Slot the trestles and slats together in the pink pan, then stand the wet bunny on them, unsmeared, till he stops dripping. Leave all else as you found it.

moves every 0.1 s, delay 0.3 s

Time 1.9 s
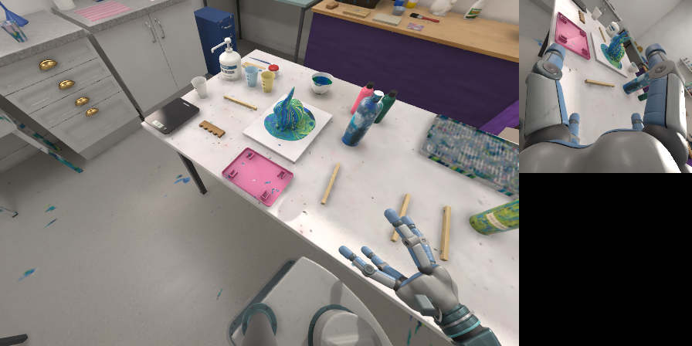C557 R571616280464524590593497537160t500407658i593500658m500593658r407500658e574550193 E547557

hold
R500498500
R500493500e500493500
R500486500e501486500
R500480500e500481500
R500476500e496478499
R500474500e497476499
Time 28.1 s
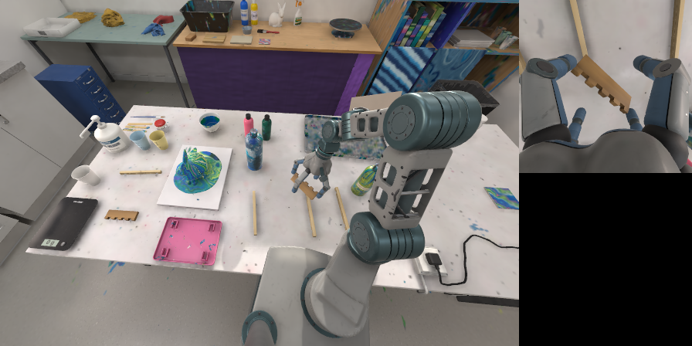C556 R547667352478596484439500580127t500426657i572500657m500573657r430500657e570553314 E517556

R462492484491500512500
R476494490494500508500
R491498496497500504500
hold
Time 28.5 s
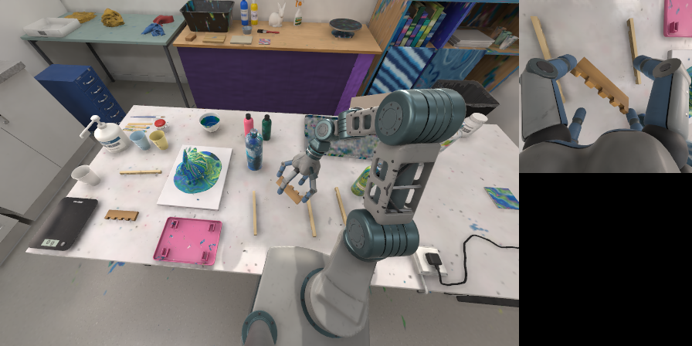C556 R530663345461587470440500580127t500426657i572500657m500573657r430500657e568555318 E517556

R500500500
hold
R485500500500502496500t500503501i497500501m500496501r503500501
R459500501500507489500m500495501
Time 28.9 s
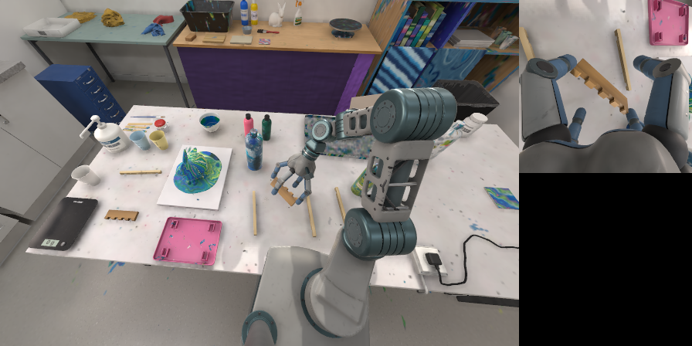C556 R525662344457584467440500580127t500426657i572500657m500573657r430500657e567556321 E517556

R437500501501511484500t500504501i496500501m500494501r504500501
R431500500502512482500t500504500i497500500r503500500
R433500496503513482500
R434500489504513483500
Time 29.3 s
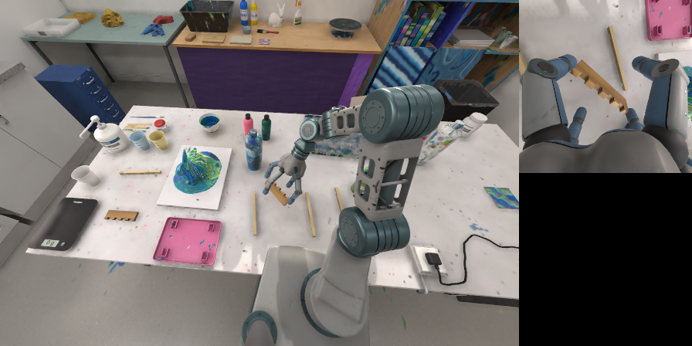C556 R515662344463588469445506583127t500427658i569500658m500573657r432500658e561555320 E517556

R435500480505513483500
R438500473505513484500
R443500466506514484500
R448501458507514484500
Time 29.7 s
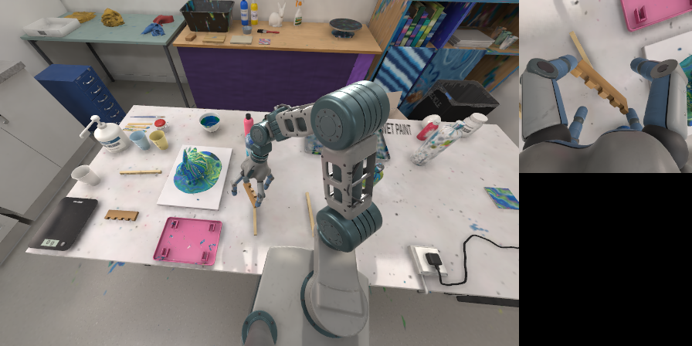C556 R487663341483596478464515592126t500427657i567500658m500573657r434500658e537553317 E517556

R453500452508514485500e451504474
R458501448508513485500
R465502449508512487500
R470505452507511488500
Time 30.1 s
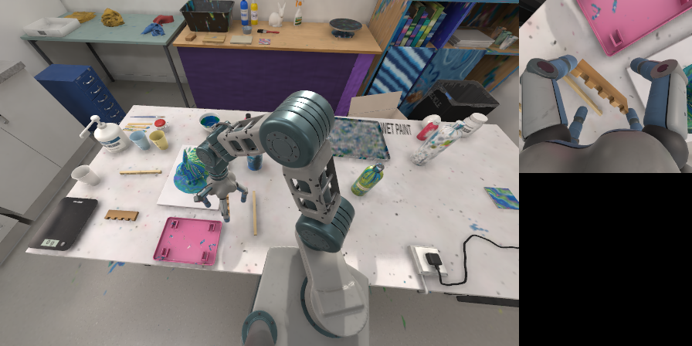C556 R464663327503599488487512598126t500427657i567500658m500573657r434500658e514553309 E517556

R478508463506509491500
R487513478503505495500
R494513490501502498500
R499509497
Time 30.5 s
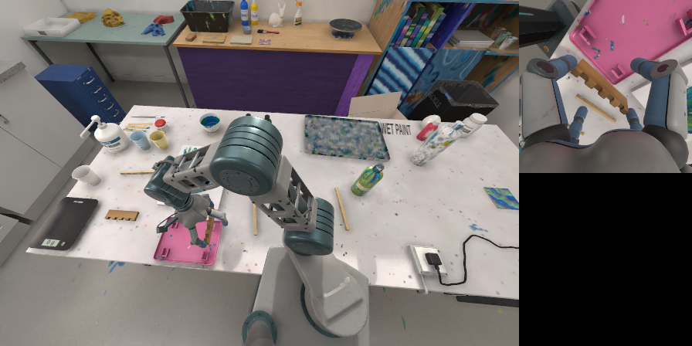C556 R450665306520598497506502600126t500427657i567500658m500573657r434500658e494556297 E517556

R500505500
R501503500
hold
R500500500
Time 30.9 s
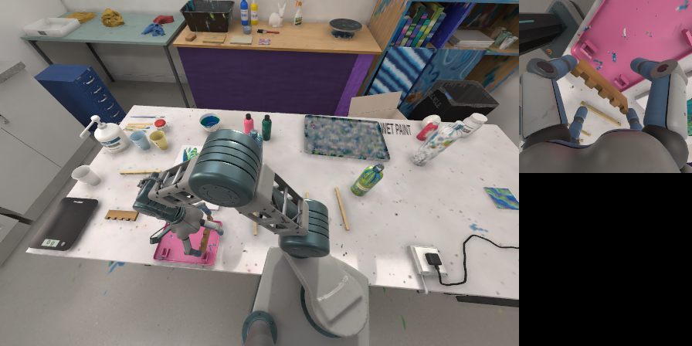C556 R448669302524597498509500600126t500427657i567500658m500573657r434500658e486559294 E517556

hold
hold
hold
R499510495501501503500
R497520491501501506500
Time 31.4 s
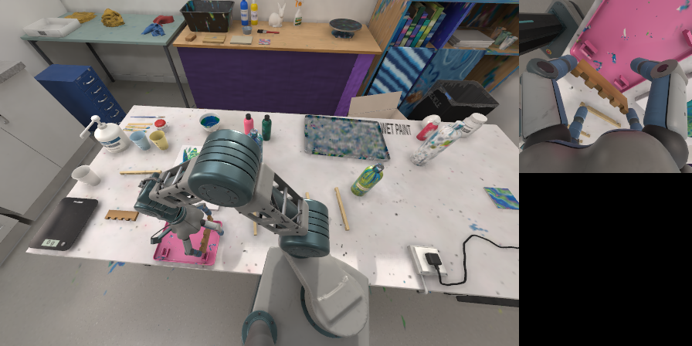C556 R448670302523597498509500600126t500427657i567500658m500573657r434500658e486559294 E517556

R497521492500500505500
R498516496
R500512499500500501500
R500510499
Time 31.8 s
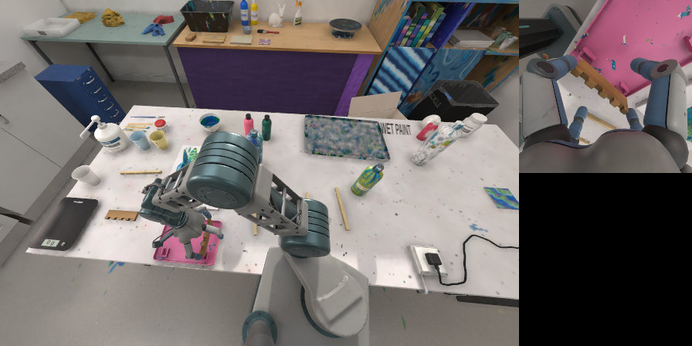C556 R447675300519598499510500600126t500427657i567500658m500573657r434500658e485560293 E517556

R500510500
R500510500
R500506501
hold
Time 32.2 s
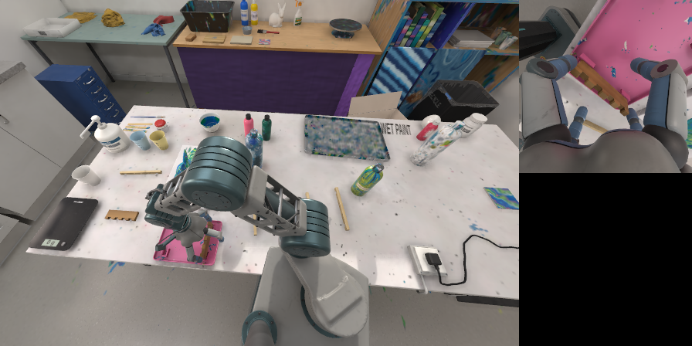C556 R446681299517598499510500600126t500427657i567500658m500572657r434500658e482562293 E517556

hold
hold
hold
hold
R500499499
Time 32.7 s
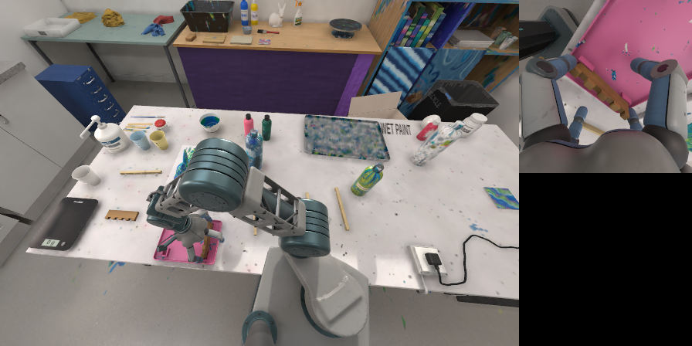C556 R446683300517598499510500600127t500426657i567500658m500572657r434500658e481563293 E517556

R500499498
R500499497
R500500499499500500500
R500502500497500500500
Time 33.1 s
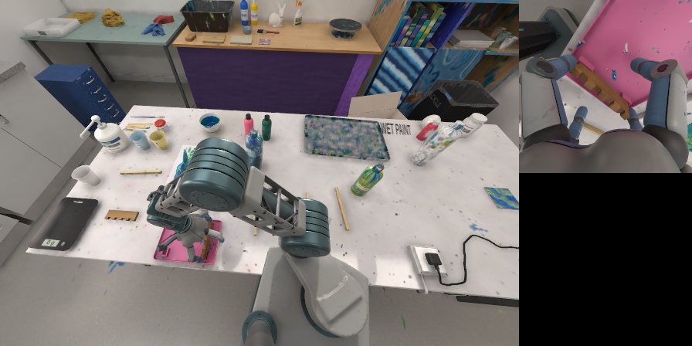C556 R446682299517598498510500600127t500427657i567500658m500573657r434500658e481563293 E517556

R500503502496500501500
R500503502496500501500
R501502501497500500500
hold
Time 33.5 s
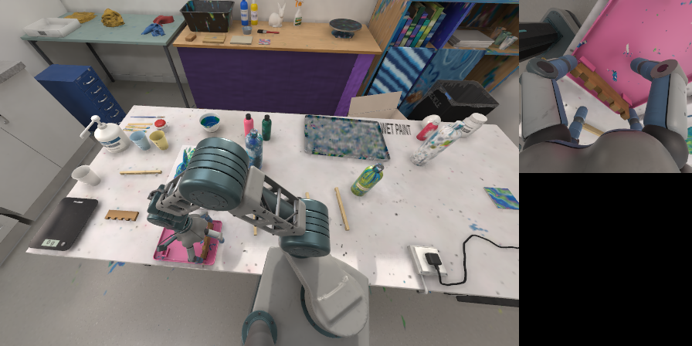C556 R446683299517598496510502599127t500427657i567500658m500573657r434500658e481564294 E517556

R500500500
hold
hold
R500499500t500502500m500497500
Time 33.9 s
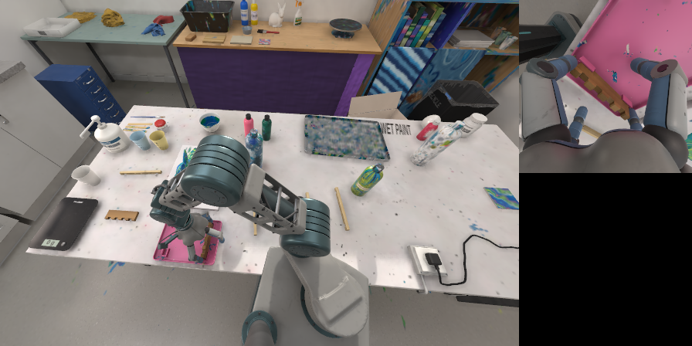C556 R446684299517598492510506599127t500427657i567500658m500573657r434500658e481564296 E517556

Rt500499500m500499500
R501499500t500498500i502500500m500502500r498500500
Rt500496500i505500500m500504500r495500500
Rt500490500i514500500m500511500r485500500
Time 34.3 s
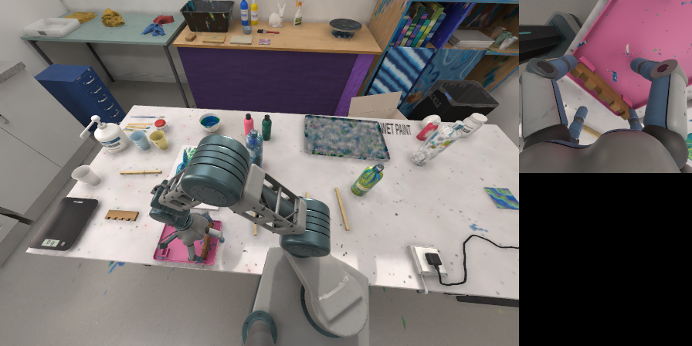C556 R446683299517598492510506599128t500427657i567500658m500574657r434500658e481564296 E517556

Rt500490500i516500500m500512500r483500500
Rm500507500
Ri507500499
hold
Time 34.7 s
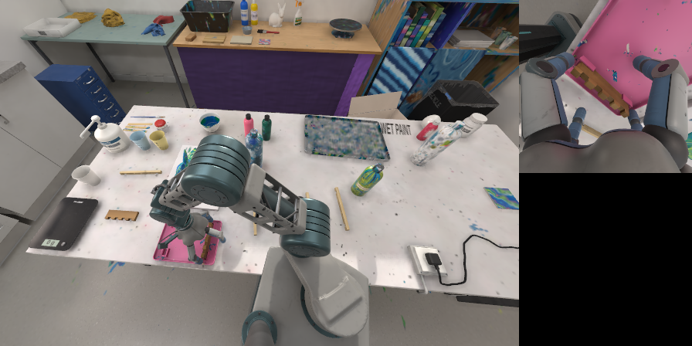C556 R446683299517598493510506599141t500420657i574500658m500580657r426500658e481564296 E517556

R500492500t500503501i497500500m500496501r503500500
R501477501t500504501i496500501m500495502r504500501
R509469509502499505500t500503501i497500501m500497501r502500501
R523471523505498514500t500502501i497500501m500496501r502500501
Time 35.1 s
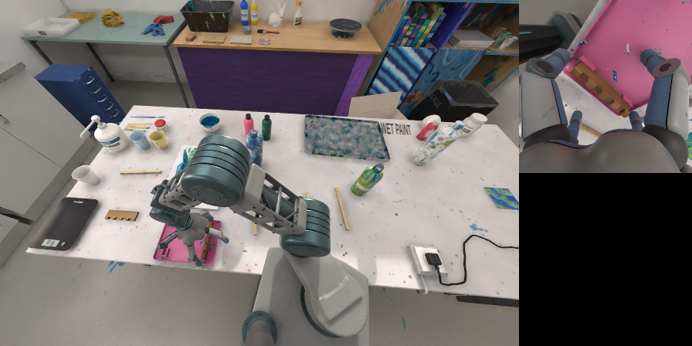C556 R446683299517598493510506599151t500415657i584500658m500585657r417500658e481564296 E517556

R535479536508497521500t500501500i499500500m500500499r501500500
R542486543509496524500i498500500m500499500r502500500
R544492545510495522500
R546495545510495517500t500498499i503500499m500502499r497500499e565493509
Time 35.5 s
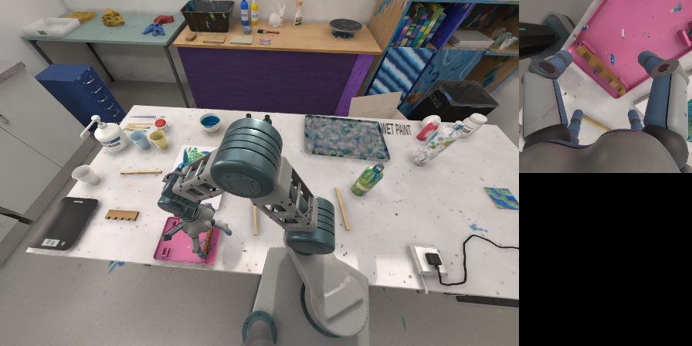C556 R452672306504600498507502600143t500419659i580500659m500581659r420500659e495556296 E517556

R547496544509496510500e558500509
R548496541507497503500e547501507
R549495539505497498500r498500499
R550496537505496496500
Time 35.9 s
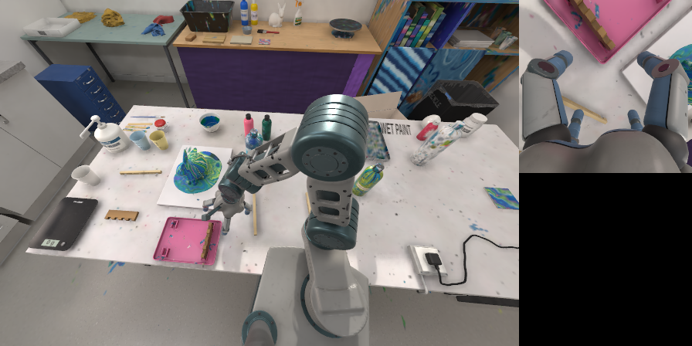C556 R470668325475596511501489599143t500419658i580500658m500581658r420500659e524549300 E517556

R553496534505497495500
R556496531505497495500
R557496528505497495500
R558496525505496495500
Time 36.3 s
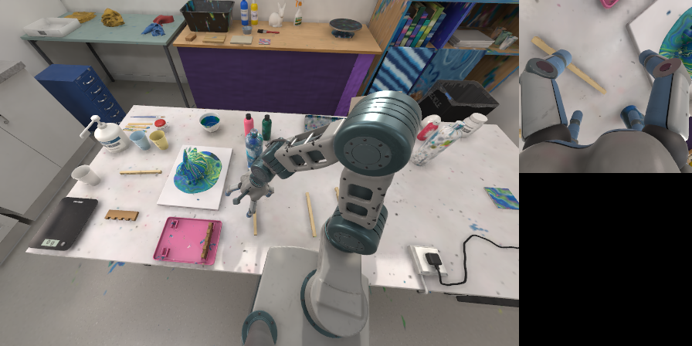C556 R491666341476595518495481598146t500417657i582500658m500582657r418500658e542549302 E517556

R559495522504496495500e534501492
R560495518504497495500e534502491
R561496515504497494500e529501490
R560496512503497492500
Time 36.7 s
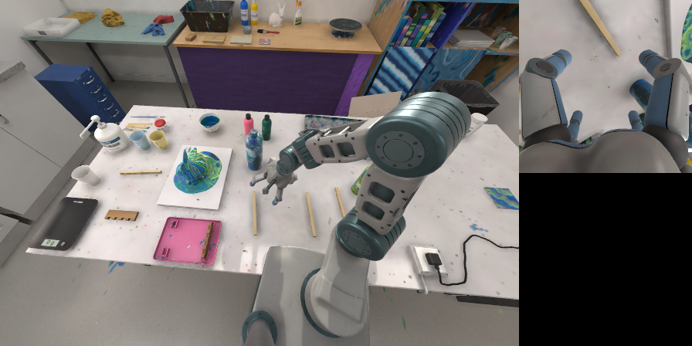C556 R515665352482596523488475596146t500417657i582500658m500582657r417500657e555548300 E517556

R560496510502497491500
R562496508502497492500
R558496506502497494500
R549496505502497496500
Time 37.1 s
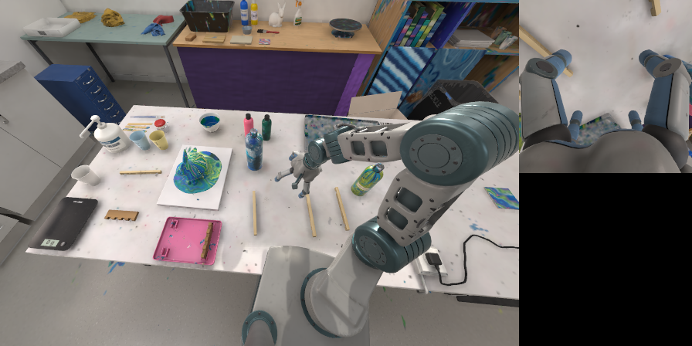C556 R541663358489596527481472594146t500417657i582500658m500582657r417500657e567548296 E517556

R537497504502498498500
R524499502502499499500
R513500501
R505500500
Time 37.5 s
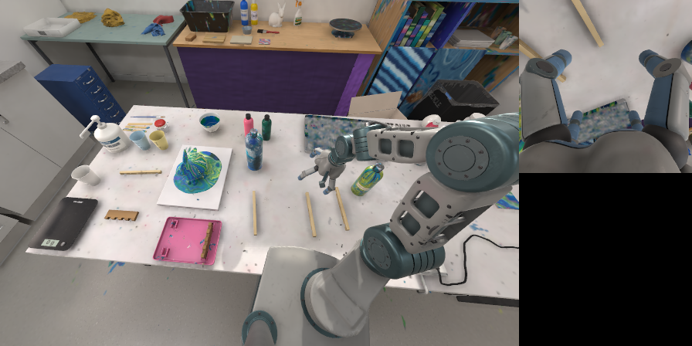C556 R564661361495596529474471592146t500417657i582500658m500582657r417500657e575548292 E517556

hold
hold
hold
B499500501
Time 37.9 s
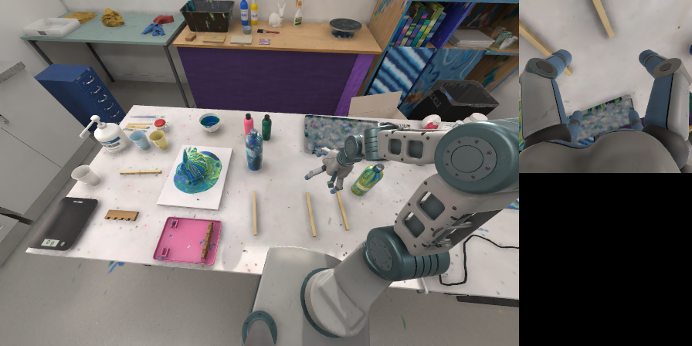C556 R569661361495595530474469592146t500417657i582500658m500582657r417500657e578548291 E517556

B494500507
B485500519
R499499499 B473499534
R498499499 B463498547
B454498556
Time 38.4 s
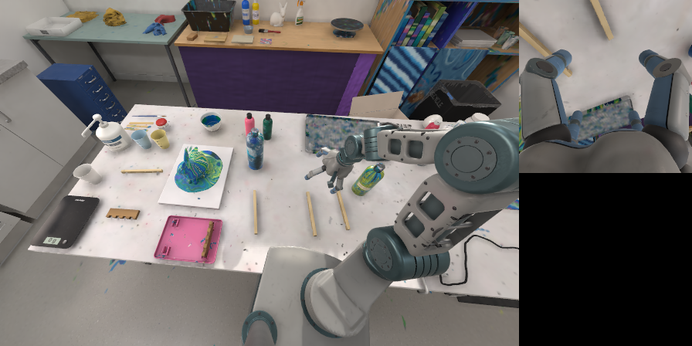C556 R569661361495595530474470592146t500417657i582500658m500582657r417500657e579548291 E517556

R499499500 B448497563
B443496570
R499499500500499500500 B439496574
B438496572
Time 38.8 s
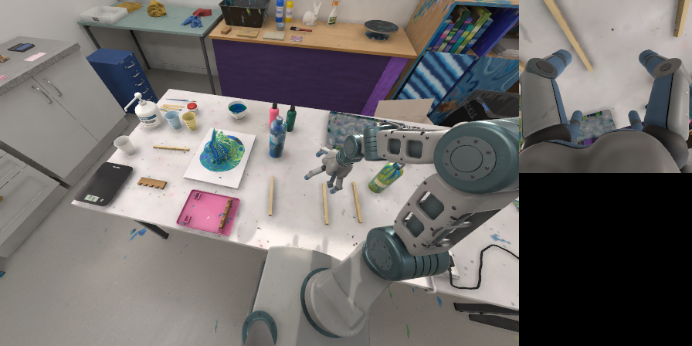C556 R569661361495595530474470592146t500417657i582500658m500582657r417500657e580548292 E517556

B440496571
B444496568
B450497560
B457497550
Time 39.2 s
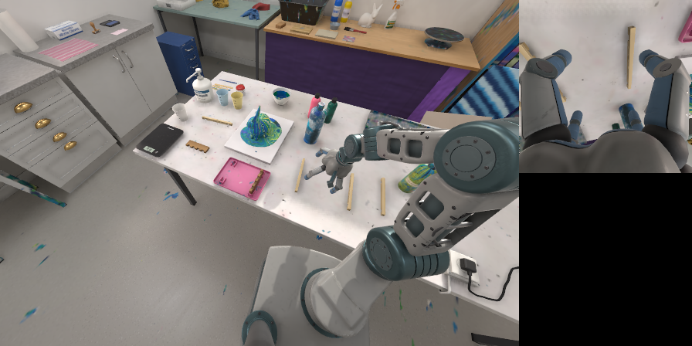C556 R569661361495595530473470591146t500417657i582500658m500582657r417500657e581548293 E517556

B466498539
R501501500 B477499526
B488499512
R503501501500501500500 B499499507
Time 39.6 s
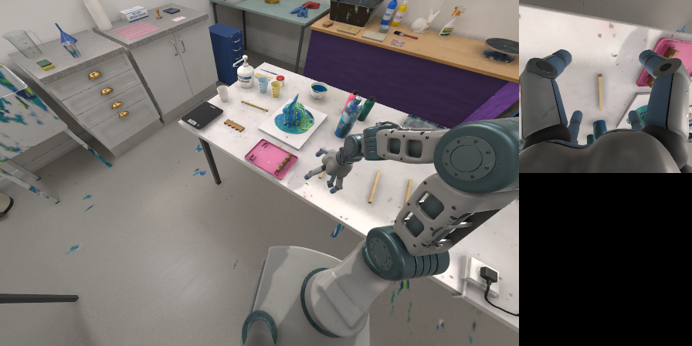C556 R569661361495595530473470591146t500417657i582500658m500582657r417500657e580548292 E517556

B511499514
B523500529
R499501502 B533501546
B542502558
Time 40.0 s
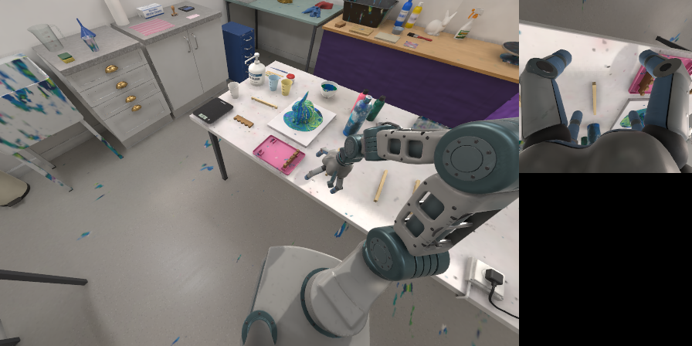C556 R569661361496595531474469592146t500417657i582500658m500582657r417500657e578548291 E517556

R498500501500499500500 B550503565
B557503571
B560504574
B561504577
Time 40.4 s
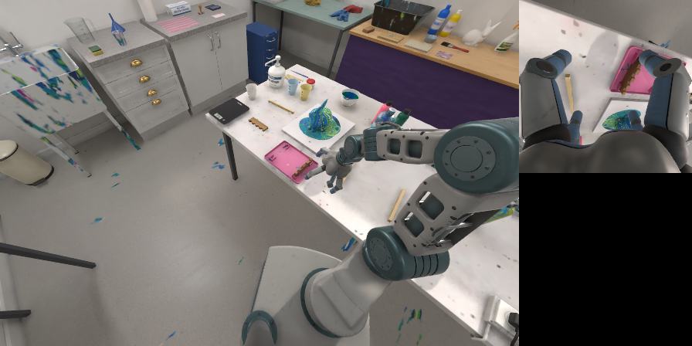C556 R569661361496595531474469591146t500417657i582500658m500582657r417500657e579548288 E517556

B560505575
B557504570
B551504562
B544503552
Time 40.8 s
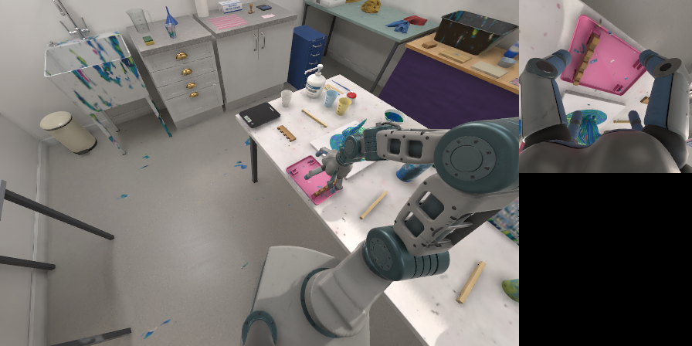C556 R568661361495595531473469591146t500417657i582500658m500582657r417500657e578548287 E517556

B534502540
R501500499 B523502526
B512501513
R501499498500501500500
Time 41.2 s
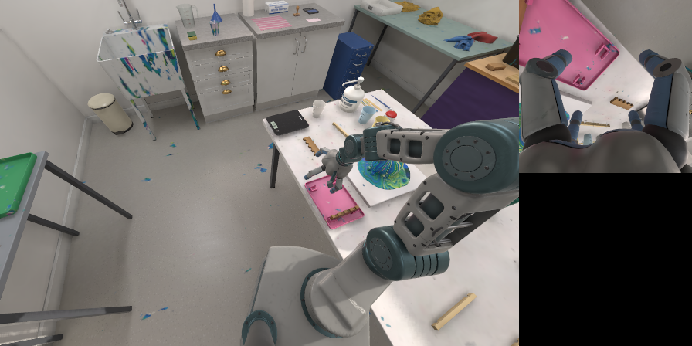C556 R568661361495595530473470591146t500417657i582500658m500582657r417500657e578548288 E517556

hold
hold
hold
hold
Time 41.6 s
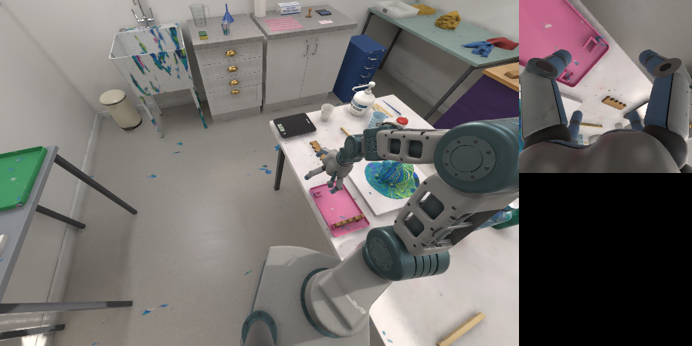C556 R569661361496595530474470592146t500417657i582500658m500582657r417500657e578548291 E517556

hold
E498500
E482500
E455500
E422500
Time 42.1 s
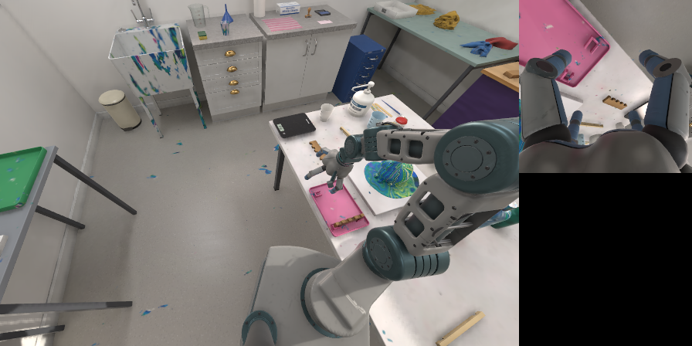C556 R569661361496595530474470592146t500417657i582500658m500582657r417500657e578548291 E517556

E391500
E368500
E356500
E356500
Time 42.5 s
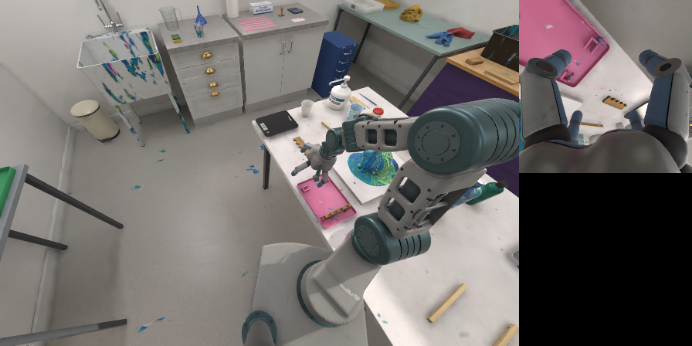C556 R548661371491595529460470586146t500417657i582500658m500582657r417500657e568548303 E508556

E368500
E391500
E424500
E458500
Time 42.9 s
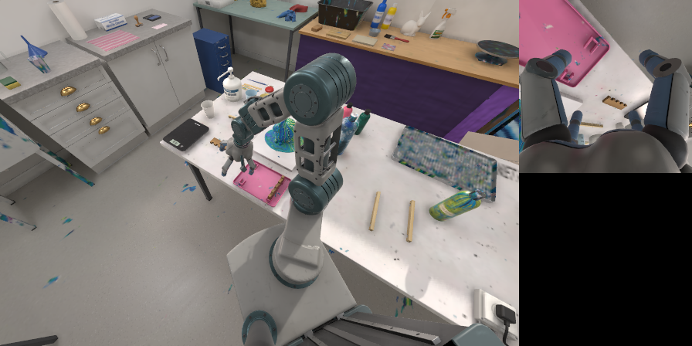C556 R463661375476595519418470549146t500417657i582500658m500582657r417500657e518548330 E474556

hold
hold
hold
hold
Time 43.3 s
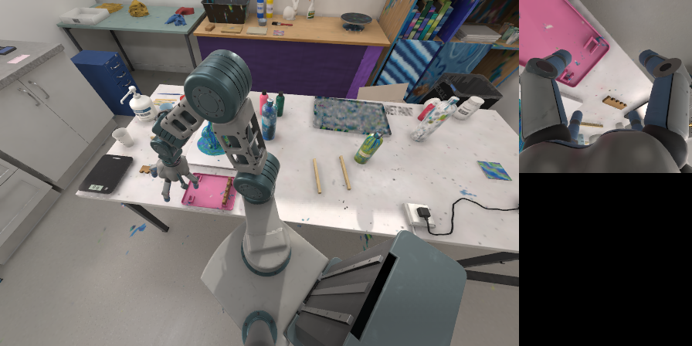C556 R411661351471595508406470514146t500417657i582500658m500582657r417500657e479548330 E451556

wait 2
R482503512
R463506524501500499500
R452508530502500500500
R453507530503500502500
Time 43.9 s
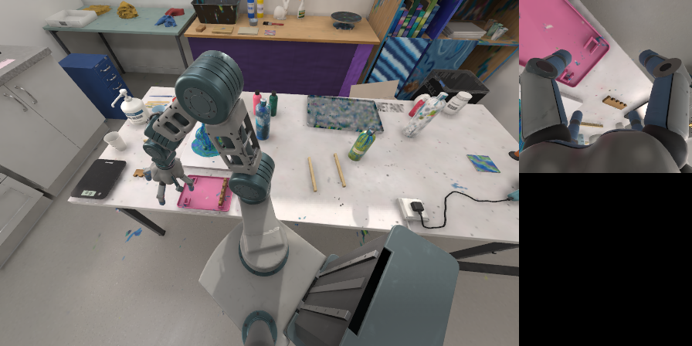C556 R409661349470595508405470512146t500417657i582500658m500582657r417500657e477548330 E450556

R455506530
R454507530502500501500
R453507529502500497500
R454506528502500494500
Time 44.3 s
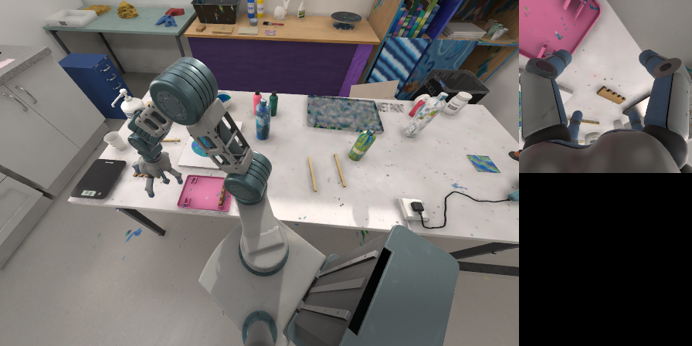C556 R392664360470595510405469511146t500417657i582500658m500582657r417500657e461553335 E450556

R459506524501500493500
R467505520500500494500
R477503515500500496500
R485501509500500497500
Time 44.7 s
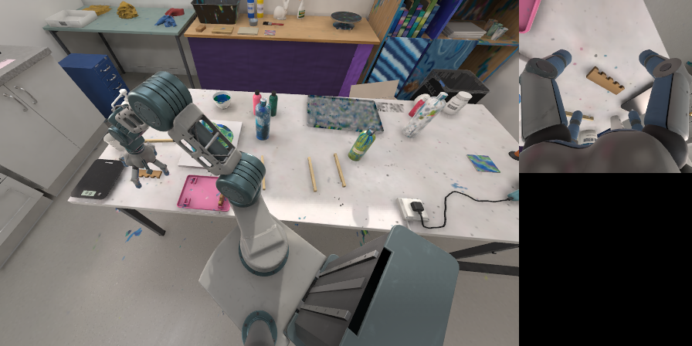C556 R373666372475596511404473510146t500417657i582500658m500582657r417500657e444563341 E450556

R493500504
R498500501
hold
hold
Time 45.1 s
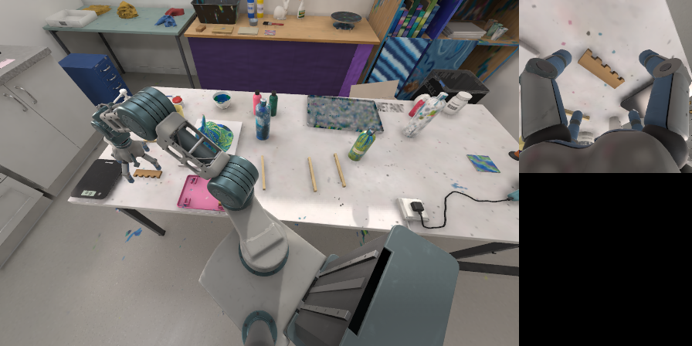C556 R362668379482598510402481510146t500417657i582500658m500582657r417500657e432573343 E450556

hold
R498514499497499496500
R496529498495499491500
R494537498494499488500
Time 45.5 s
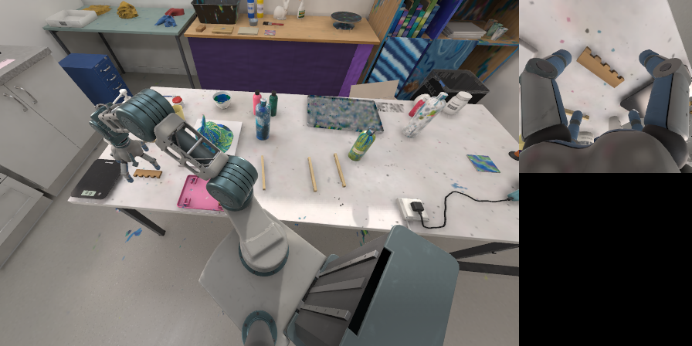C556 R362668379482598511402481510146t500417657i582500658m500582657r417500657e432573343 E450556

R494534497494498489500
R497528498496499493500
R499522499498500496500
R500517500499500499500
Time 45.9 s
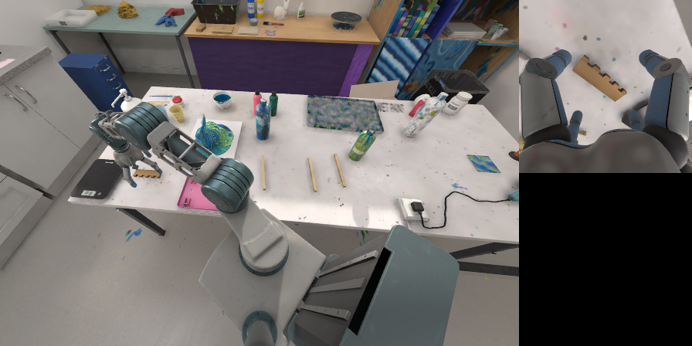C556 R361680378495600503401495510146t500417657i582500658m500582657r417500657e424583345 E450556

R500513500
R500508500
hold
hold
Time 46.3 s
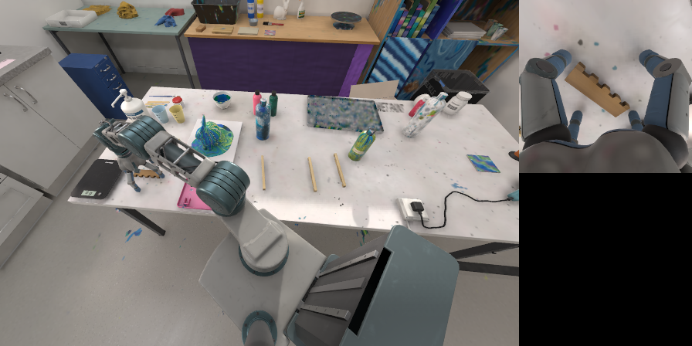C556 R360689378500600500400500509146t500417657i582500658m500582657r417500657e418594346 E450556

R499501499t500506500i494500500m500494500r506500500
R499500499t500512500i488500500m500488500r512500500
Rt500513500i488500500m500488500r513500500
Rt500502500i498500500m500497500r503500500
Rt500501500i498500500m500498500r503500500
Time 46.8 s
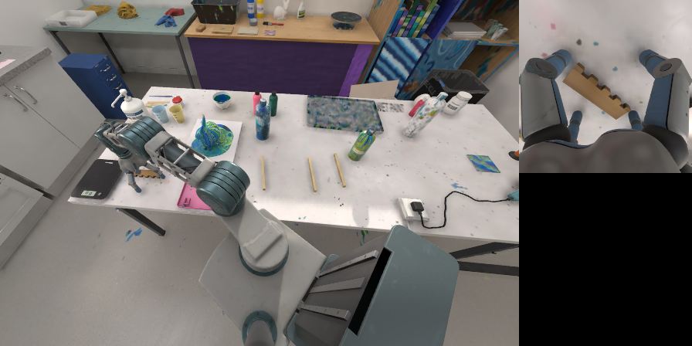C556 R360689378500600500400500509145t500418657i582500658m500582657r418500657e418595346 E450556

Rr501500500
Rt500503500i497500500m500496500r503500500
hold
Rr502500501
R500499500
R500497500
R500494500
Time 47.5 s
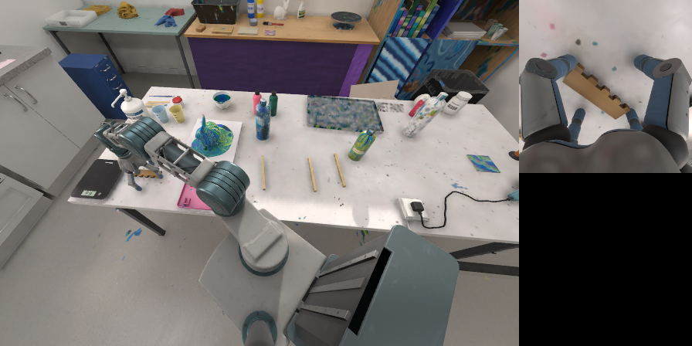C556 R360689378500600500400500509127t500427657i573500657m500573657r427500657e418595346 E450556

R501491500
R501488500
R500486500
R500485500
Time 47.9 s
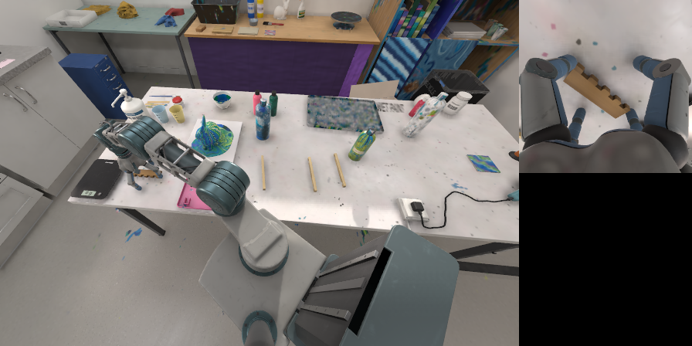C556 R360688378500600500400500509127t500427657i571500657m500573657r428500658e418594346 E450556

R500485500
R500486500
R500488500
R500491500
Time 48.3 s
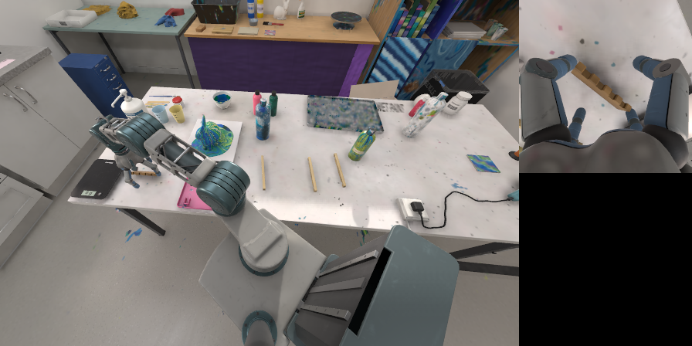C556 R360683378500600500400500509127t500427657i571500657m500573657r429500658e419591346 E450556

hold
hold
hold
R510491496507500499500
